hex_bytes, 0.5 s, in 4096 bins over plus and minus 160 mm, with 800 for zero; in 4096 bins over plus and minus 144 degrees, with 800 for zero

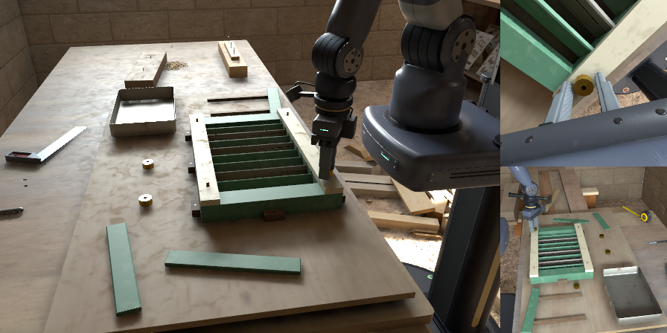R 151 424 761, 0 100 1, 37 -1 93, 33. Base. Camera 520, 0 48 88, 100 0 0

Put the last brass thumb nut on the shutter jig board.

7FB8008067FF8007F7FFF800800800
